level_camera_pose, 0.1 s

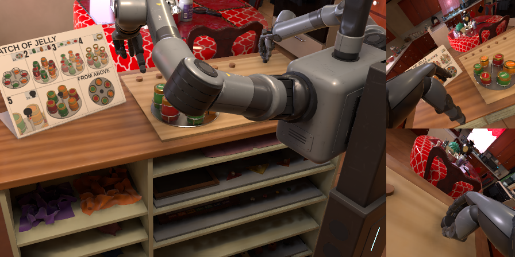R 360 822 1907, 1 100 1, -30 -1 95, 28, tips 17 22 124, 25 66 124, 6 67 124, -13 40 65. L -143 553 1205, 15 98 9, 48 0 -88, 94, tips 17 9 123, 29 -101 125, 6 -103 124, -13 -40 67. Base. Camera 870, 2 54 84, 100 -4 0
R590706727501600501470499595028t500500500i500500500m500500500r500500500 L464638551515598509548500412094t500500500i500500500m500500500r500500500 B500500500

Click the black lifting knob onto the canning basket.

R589704725501600501468499595012t502527492i499487496m500487495r500500497 Lt500499500i500497499m500499500
